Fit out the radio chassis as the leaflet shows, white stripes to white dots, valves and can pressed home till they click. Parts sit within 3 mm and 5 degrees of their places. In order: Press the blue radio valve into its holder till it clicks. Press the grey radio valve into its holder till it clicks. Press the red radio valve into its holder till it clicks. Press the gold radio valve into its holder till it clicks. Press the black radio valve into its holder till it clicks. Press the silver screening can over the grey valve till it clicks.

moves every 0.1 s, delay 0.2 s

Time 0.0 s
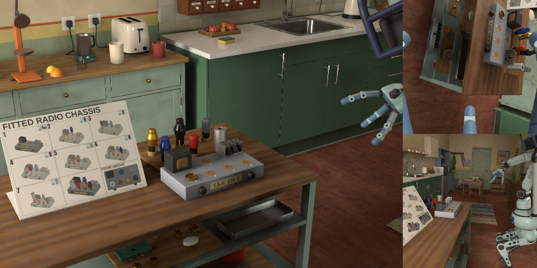C523 R618638602424565503474465590142t500418647i571541647m429541647e650578518

hold
B504501500
B515502500
B529504500
B542506500
B551507501
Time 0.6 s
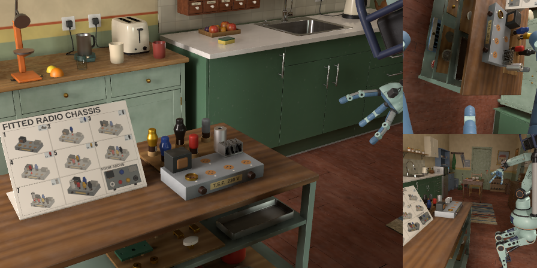C523 R615637606424565503474465590142t500418647i571541647m429541647e646578522

B557508501
B560508500
B556508500
B551507500
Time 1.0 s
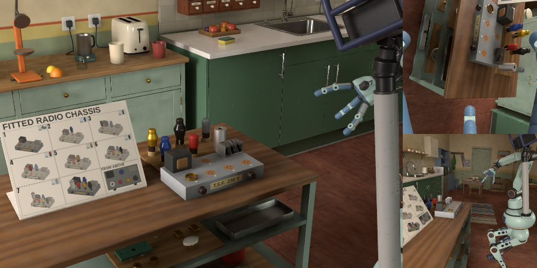C523 R598638625424565503474466590142t500418647i571541647m429541647e630578540

B541506501
B529504501
B514502500
hold
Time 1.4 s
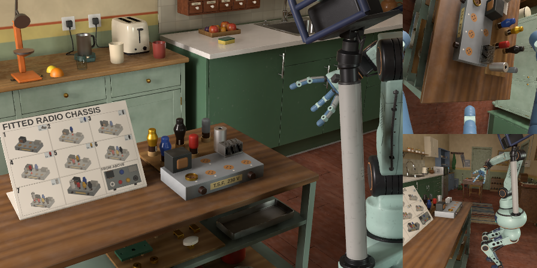C523 R585638640424565502473466590142t500418647i571541647m429541647e618578555

hold
hold
hold
hold
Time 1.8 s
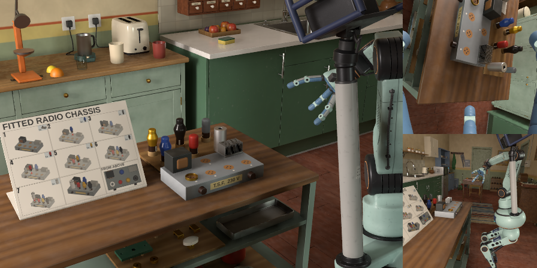C523 R585638639424565503473465590142t500418647i571541647m429541647e617578555

hold
R498500501t500501500i499500500m501500500
R485500505501499499500t500512500i490494500m510494500
R471501510503497498500
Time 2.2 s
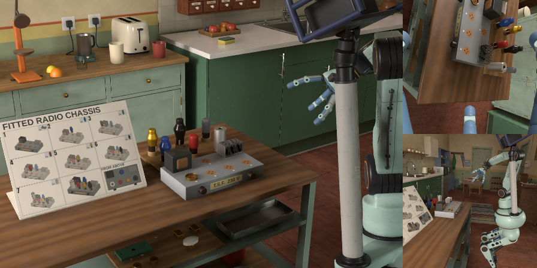C523 R585638640424565503473465590142t500418647i571541647m429541647e618578555

R460505513504496498500t500511499i491495499m509495499
R454508515505496498500t500507499i491495499m509495499
R452510516505496498500t500506500i490495500m510495500
R451510516506496498500t500505500i490494500m510494500
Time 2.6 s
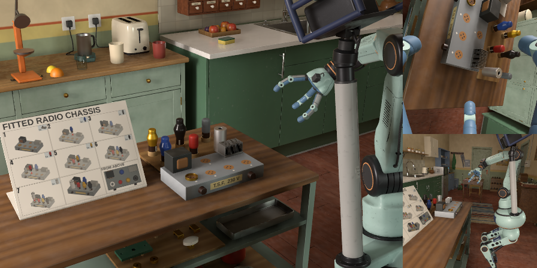C523 R569640645427568502467462586119t500432646i558534647m442534647e629575562

R451511516506497498500t500506500i489494500m511494500
R452511516505497498500t500507500i490494500m510494500
R452512516505496498500t500508500i490494500m510494500
R452512516505496498500t500508500i496497500m504497500
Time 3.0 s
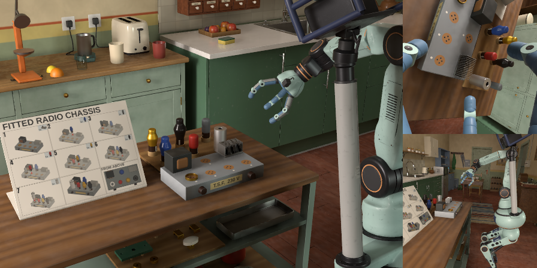C523 R548645652430571503460458581095t500440646i546527647m454527647e632574578

R452512516505496498500t500509500i496497500m504497500
R451513516506496498500t500509500i496498500m504498500
R452513516506496498500t500509500
R452513515505496498500t500508499i486492497m514492497
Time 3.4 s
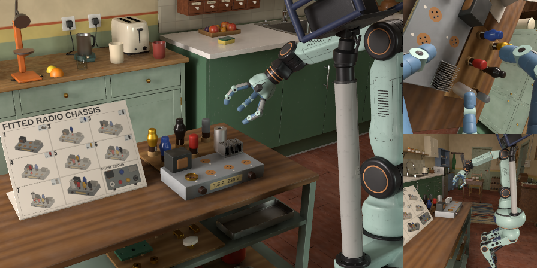C523 R527650659433574503453454575078t500450647i540523647m460523647e622576595

R451513516505496498500t500503500i499499500m501499500
R451513516505496498500t500501500
R452513516505496499500
R451514516505496499500
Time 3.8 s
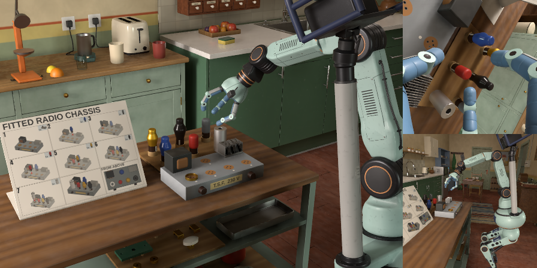C523 R507656666436576504446451568066t500457646i535520646m465520646e608582608

R451514516506496498500i501501500m499501500
R453513516506496498500
R460512513504496499500
R468510511503497499500
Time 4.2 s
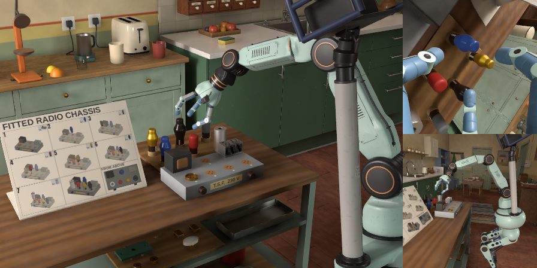C523 R486661673438578506440448561070t500457646i537521647m463521647e592593618

R482505506
R494501502
R500499500501500501500
hold
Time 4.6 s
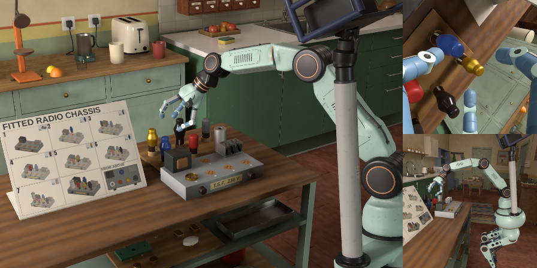C523 R477664676439579506438447558070t500457646i537522647m463522647e584600621

hold
R492511503t500505500i496497500m504497500
R486523505
R485531504i496498500m504498500
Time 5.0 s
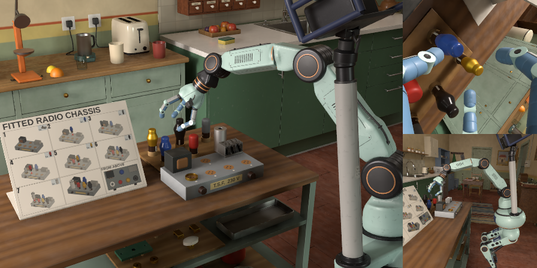C523 R476665677439579507438447558069t500458646i537521647m463521647e583601622

R489532503t500505500i496498500m504498500
R493535502i496498500m504498500
R496535501t500504500i496498500m504498500
R498532501t500504500i496498500m504498500
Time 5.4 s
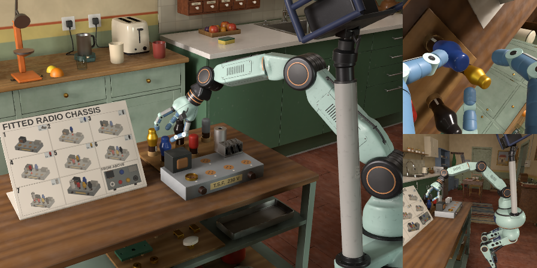C523 R471679678439579507438447558057t500464646i532518647m468518647e577608625

R499525501t500504500i496498500m504498500
R500514500t500499500i496497500m504497500
R501505500i496497500m504497500
Ri496497500m504497500
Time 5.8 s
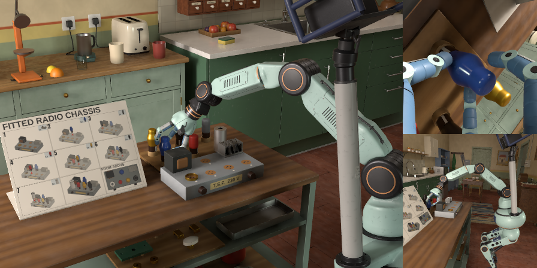C523 R470690678439579507438447558048t500468646i527516647m473516647e575612627

Ri496498500m504498500
Ri495498500m502499500
Rt500507498i491495496m509495496
R500497499t500519494i478488488m523487488
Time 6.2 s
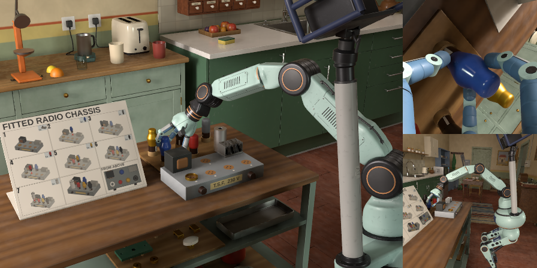C523 R471690678438579507438446558045t500465646i525514647m475514647e575612627

R500493499t500528488i466481477m534481477
R499486500t500528487i464482475m537481475
R499481501
R500478500
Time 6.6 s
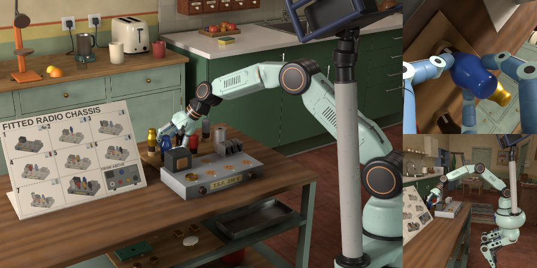C523 R470687678439579507438446558037t500471645i522510645m477511645e576611626

R500479500
R500486500i465483476
hold
hold
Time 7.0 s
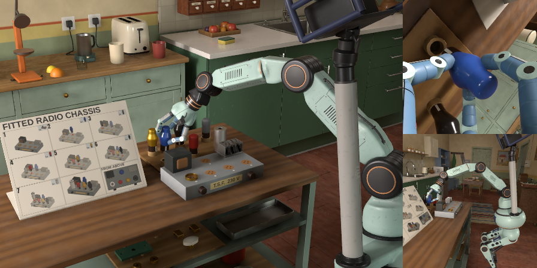C523 R470679678439579507438447558036t500471645i522510645m477512645e577608625

hold
R514495495500497499500
R530491490499494497500
R541492487498492497500
R547497484498491496500
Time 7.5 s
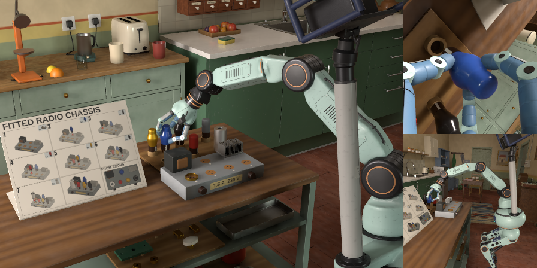C523 R474678677439579505436447556036t500471645i522510645m477512645e581604624

R550500483498490496500
R549502483498490496500
R541503486498491496500
R531503490498493496500i464484476
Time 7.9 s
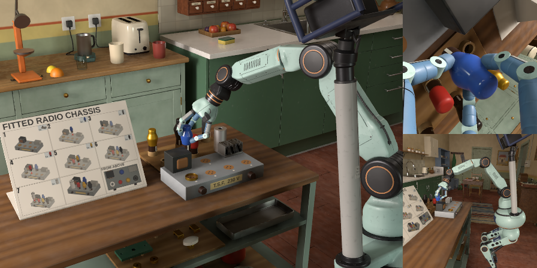C523 R495677670443582495427451548036t500471645i522510645m478512645e593593620

R516502494
R506501498
hold
hold
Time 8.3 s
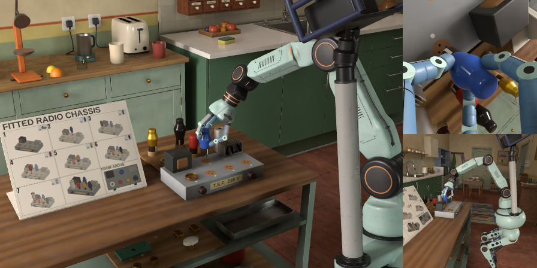C523 R506678666446584490421455543036t500471645i522511645m477512645e597590618

R500504499
R500507498500499500500
R500507499
R500506500
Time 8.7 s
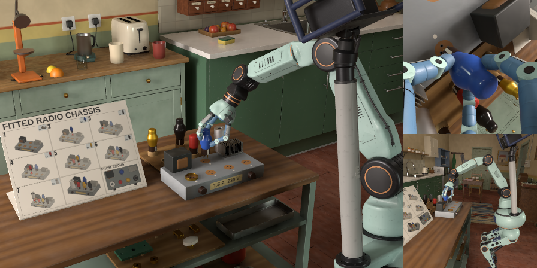C523 R506679665447584489421455542036t500471645i522511645m477512645e597591619

R499506501
R499506501
R500507500
R501508500
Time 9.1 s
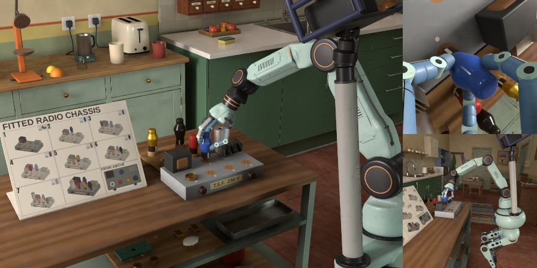C523 R506682666447584489421455542036t500471645i522511645m477512645e596592619

R500506500
R500505500
hold
hold
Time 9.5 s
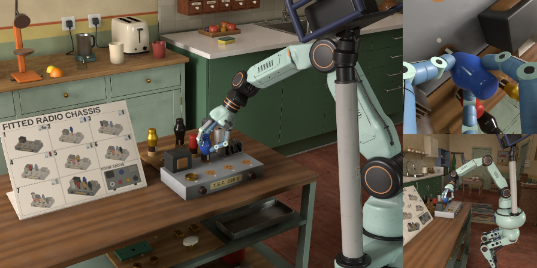C523 R506684665447584489421455542036t500472645i522511645m478512645e596592620

R499507500i464484476m536481475
R499512500
R499515499
R498516500i465480476m535479476
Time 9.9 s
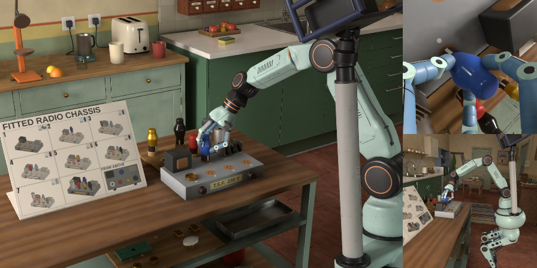C523 R506684665446584489421455542036t500473644i522512645m478513645e595592620

R498514500
hold
R498507500
R499503500
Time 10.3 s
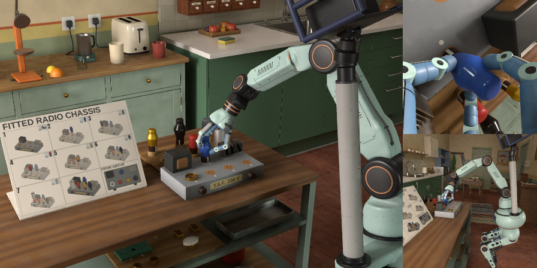C523 R506686665446583489421455542036t500474644i523513645m479514645e595593620

R499500500
R499498500
R500498500
hold
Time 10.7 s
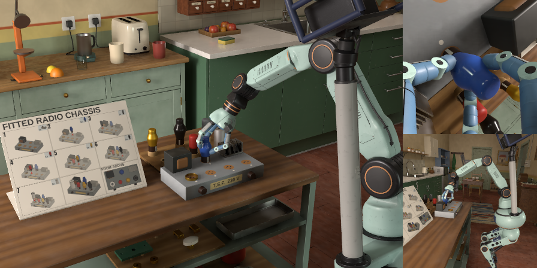C523 R506685665447584489421455542036t500473644i523512645m478513645e595592620

hold
R500500500t500514495i480490491m520489491
Rt500501500i499500500m501500500
Rt500498500i502501500m498501500
Rt500496500i503502500m497502500
Rt500491500i509506500m491505500
R500499500t500488501i511507501m489506500
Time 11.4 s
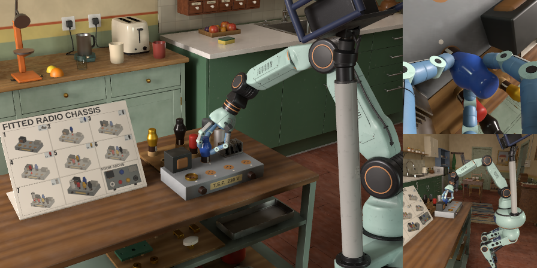C523 R506685665447584489421455542042t500469645i525513646m475514646e595592620

R500487500t500494501i508506501m492505500
R500473501501500500500m496502500
R501465507504498500500i500501500
R503463515507497500500
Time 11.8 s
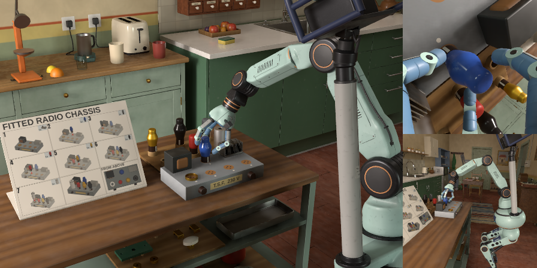C523 R506680666447584489421455542063t500460646i534519646m466520646e597591619

R507473526511496500500
R509484536514494501500
R510493540515494502500
R511497541516495502500
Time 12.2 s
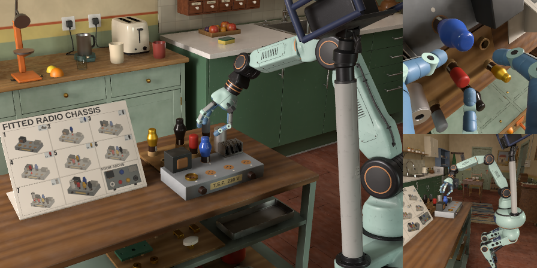C523 R509668676447585499419449529062t500461646i534519646m466520646e600589618

R512499543516495501500
R512501546514494498500
R511503547511494495500
R511503547509495492500
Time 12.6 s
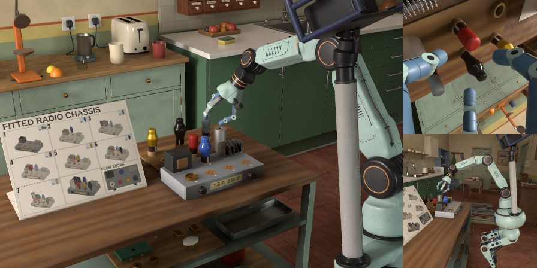C523 R514667696446583513417444509062t500461646i534519646m466519646e600592623

R511503547507495491500
R511504546506494491500
R510505540507495493500
R508504531507496496500
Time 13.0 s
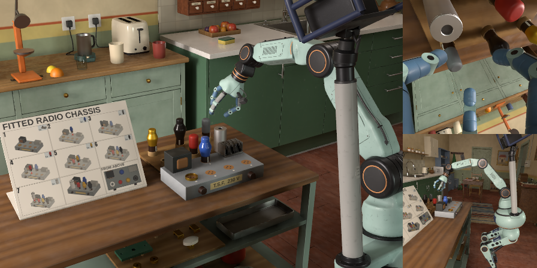C523 R519668716455588517411455496062t500461646i534519646m466519646e595602635

R504502517504498498500
hold
hold
hold
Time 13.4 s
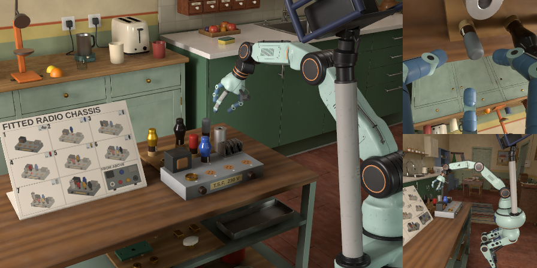C523 R521669725458588521409459490062t500461646i534519646m466519646e594608639

hold
hold
R490507505t500504500i496498500m504498500
R481515510
R476522512i496498500
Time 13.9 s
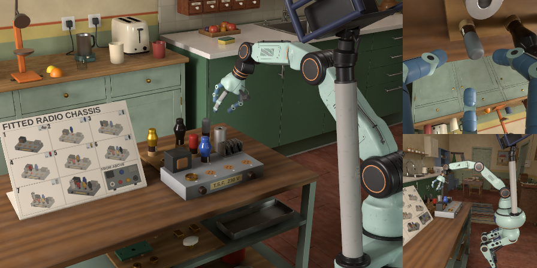C523 R521669725458588521409459490062t500461646i534519646m466519646e593609640

R477524511t500504500i496498500m503498500
R481527509i496498500m503498500
R484528508t500504500i496498500m503498500
R489527505t500504500i496498500m503498500
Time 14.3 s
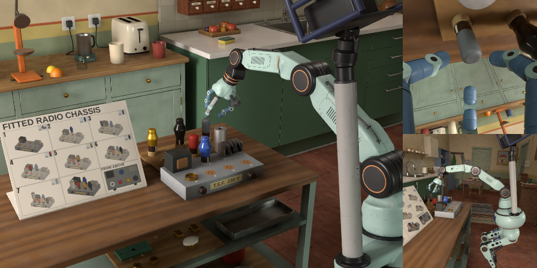C523 R511679730458589521409460490052t500466646i529517646m470517646e586623647

R495523502i496498500m503498500
R499513501t500504500i496498500m503498500
R500504501t500504500i496498500m503498500
Ri496498500m503498500
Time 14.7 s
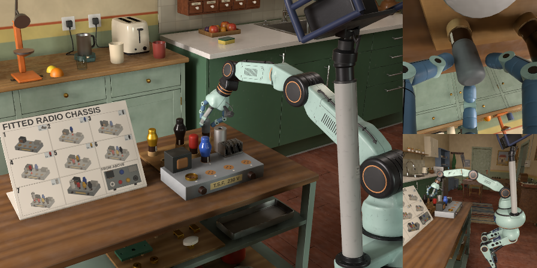C523 R507690732458588521409459490043t500471646i525515646m474515646e584629649

Rt500504500i496498500m503498500
Rt500499500i500499500m499501500
Rt500508497i489493495m510495496
R500497500t500514494i482489490m517490492
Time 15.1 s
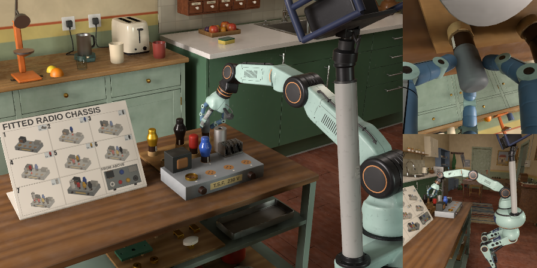C523 R507690732458588521409459490035t500474646i521513647m477513646e584629649

R500493500i483490491
R500486500t500515493i481489489m518490491
R500481500t500518492i478487487m521489489
R500478500t500520491i476486485m522488487
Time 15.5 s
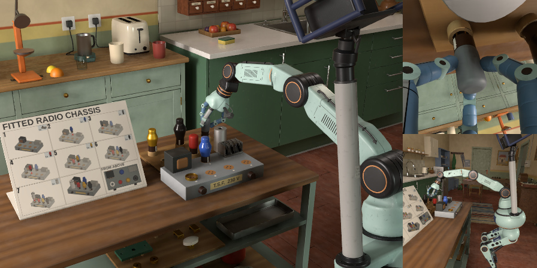C523 R507688732458588521409459490030t500476645i519511645m480511645e584628648

R500479500t500522489i473484482m525486484
R500487500t500519491i476486485m522488487
Rm521488488
hold
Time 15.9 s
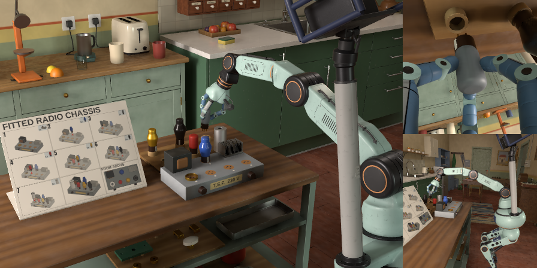C523 R507679732458588521409459490029t500477645i519511645m481511644e584628648

hold
R499486492501504500500
R497472483501508501500
R496466470502510502500t500521490i475484484m523488487
